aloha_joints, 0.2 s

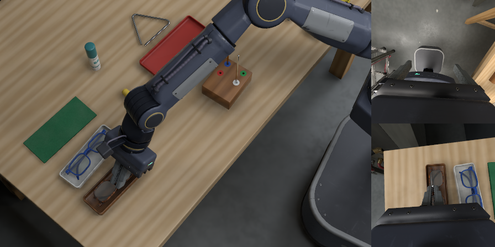R joints 58 46 28 63 -28 37 -21, 554 -628 39, 49 -11 -87, -22 -98 0, 6. L joints -44 29 0 88 -15 78 50, 375 -39 241, 0 0 -100, 0 -100 0, 110. Torso joints 463. Camera 877 -260 1309, -37 -21 -90, -47 88 -2
[-0.774, 0.505, 0.008, 1.540, -0.256, 1.355, 0.868, 1.00, 1.014, 0.805, 0.490, 1.098, -0.489, 0.640, -0.359, 0.05, 0.463]

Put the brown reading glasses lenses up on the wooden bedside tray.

[-0.774, 0.505, 0.008, 1.540, -0.256, 1.355, 0.868, 1.00, 1.014, 0.805, 0.490, 1.098, -0.489, 0.640, -0.359, 0.22, 0.463]
